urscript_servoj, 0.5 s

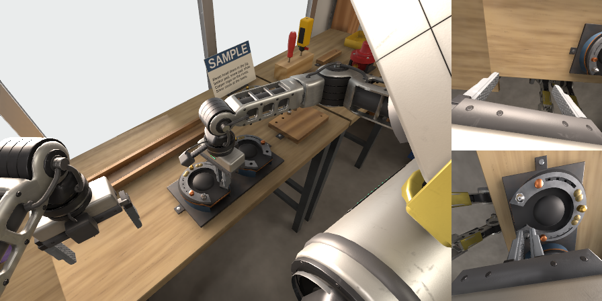R joints 82 4 -87 87 -98 92 161, 406 58 71, 0 0 -100, 98 19 0, 13. L joints 98 78 -85 117 -83 100 -142, 361 343 167, 0 0 -100, -3 -100 0, 110. Torso joints 405. Base. Camera 62 246 582, 60 -35 -72, -56 -83 -6
servoj([1.4377, 0.0759, -1.5128, 1.5112, -1.7053, 1.6067, 2.8080]) # right
rq_move(225) # right
servoj([1.7097, 1.3578, -1.4910, 2.0384, -1.4431, 1.7533, -2.4799]) # left
rq_move(0) # left
set_torso([0.405])
set_base([0.000, 0.000, 0.0000])

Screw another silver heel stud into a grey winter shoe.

servoj([1.4354, 0.0761, -1.5132, 1.5133, -1.7096, 1.6060, 2.8474]) # right
rq_move(202) # right
set_base([0.000, 0.000, -0.0004])
